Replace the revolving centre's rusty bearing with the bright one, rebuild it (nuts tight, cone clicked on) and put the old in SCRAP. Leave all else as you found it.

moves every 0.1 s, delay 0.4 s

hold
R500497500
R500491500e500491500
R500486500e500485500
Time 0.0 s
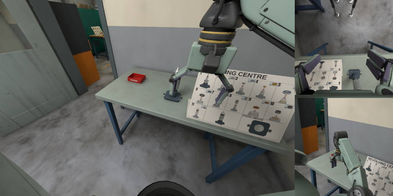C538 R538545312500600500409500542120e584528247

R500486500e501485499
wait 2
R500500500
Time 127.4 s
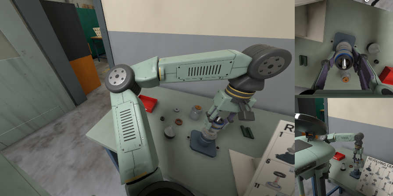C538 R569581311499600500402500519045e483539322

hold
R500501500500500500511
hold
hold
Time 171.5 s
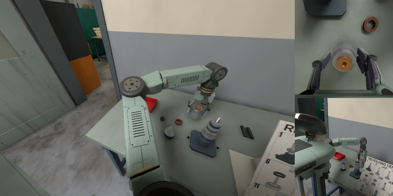C538 R575604353500600500409500542075e488553329

hold
hold
hold
hold
hold
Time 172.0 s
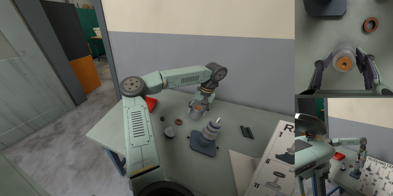C538 R575604353500600500409500542064e488553329

R500497500
R500484500500499500500e501489496
R500468499500497500500
R499452497500495500500
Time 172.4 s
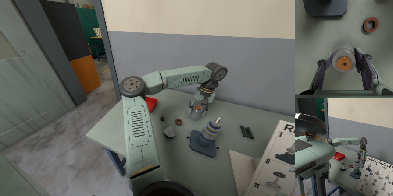C538 R575604353500600500409500542058e488553329

R499443496500495500500
R499440493500495500500
R499442489500495500500
R498444483501495500500
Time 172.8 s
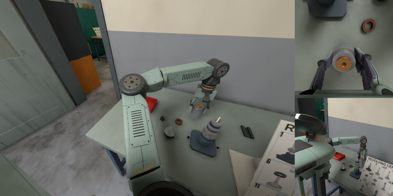C538 R575598353500600500408500540058e489549328

R497446478501495500500
R496451470500495500500
R496457463499495500500e500486491
R494466455500495500500e496489492
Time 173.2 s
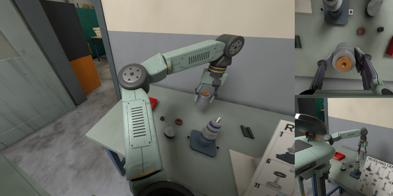C538 R574575350500600499406500533058e491538324

R493475450500495500500e492488490
R492486447500495500500e489488488
R493495449499496500500e490493492
R495507462e494506503
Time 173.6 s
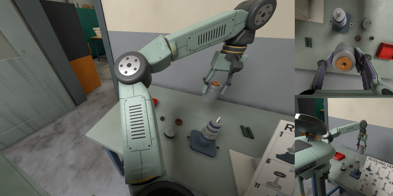C538 R573555338500600500403500526058e492529319

R497513478499499501500e499515511
R499511491e501514510
R500504497
hold
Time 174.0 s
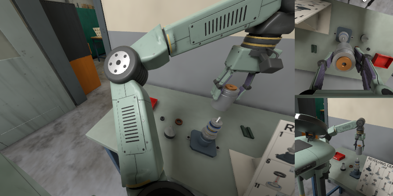C538 R570549317501600501402500520058e488525315

hold
R500510500
R500522501
R500527501
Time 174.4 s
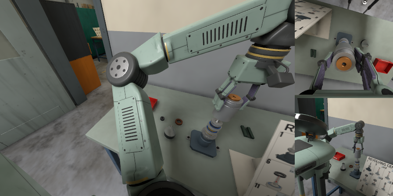C538 R569553311500600500402500519058e488529318

R500524500
R500521499
R500519500
R500520500
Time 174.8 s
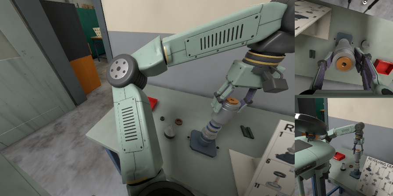C538 R569556311500600500402500519058e487532319

R500520500
R500521500e495508503
R500520500e495506502
R500516500
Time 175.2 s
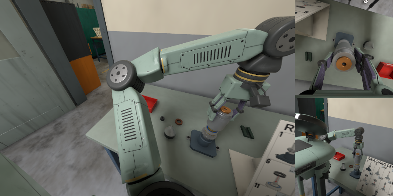C538 R569567311500600500402500519058e485536321

R500512500
hold
R500501500
hold
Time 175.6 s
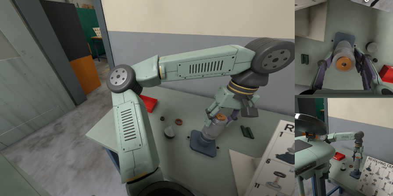C538 R569577311500600500402500519058e483540323

R500500500
R500502500500500500510
hold
hold
hold
